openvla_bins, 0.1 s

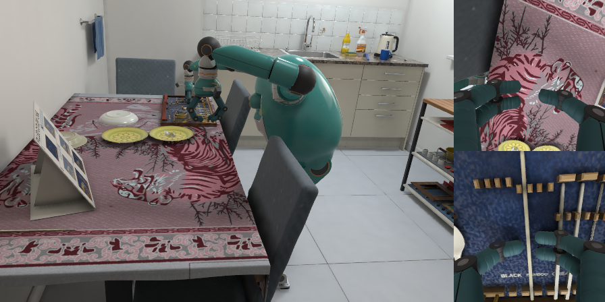R -244 -302 2451, -5 92 38, -13 -38 91, 14, tips 0 -16 129, 12 15 130, -12 15 131. L -68 -97 1270, -5 92 39, -91 11 -40, 21, tips 0 20 130, 12 -18 130, -12 -18 130. Base. Camera 690, 6 -92 -38

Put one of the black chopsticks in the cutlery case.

129 120 122 128 130 129 29 128 128 128 128 128 128 128 128 128 128 128 128 128 128 128 44 128 128 128 128 128 128 128 128 128 128 128 128
